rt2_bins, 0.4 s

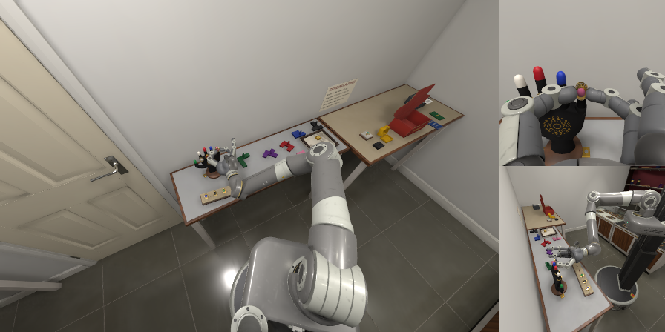R 603 468 205, 78 63 0, 63 -78 -6, 12, tips 0 -19 159, 30 95 176, 0 16 160, -30 95 177. Camera 10 171 952, 57 12 -82, 20 -98 0

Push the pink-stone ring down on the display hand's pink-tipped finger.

0 127 129 120 128 128 128 255 128 128 128 128 128 128 128 128 128 128 128 128
